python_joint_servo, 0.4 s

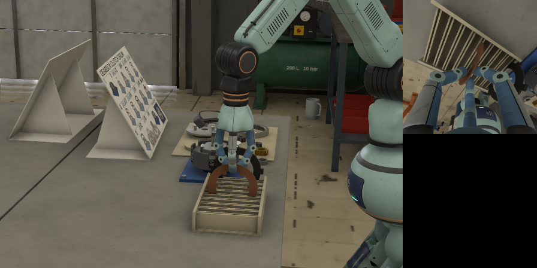R joints -31 25 100 -6 49 135, 419 256 115, 0 -1 -100, -17 -98 1, 14, tips 0 -15 146, 13 7 147, -13 8 147. Torso joints 271. Base. Camera 548 1740 644, -3 -96 -29, -100 3 1
arm.servo_j([-0.542, 0.436, 1.740, -0.107, 0.847, 2.354])
arm.gripper.move(0.014)
arm.move_thumb(0.000, -0.015, 0.146)
arm.move_index(0.013, 0.007, 0.147)
arm.move_middle(-0.013, 0.008, 0.147)
torso.move(0.271)
base.move(0.000, 0.000, 0.000)

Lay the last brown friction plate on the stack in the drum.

arm.gripper.move(0.000)
arm.move_thumb(0.000, -0.005, 0.144)
arm.move_index(0.012, 0.006, 0.147)
arm.move_middle(-0.012, 0.007, 0.147)
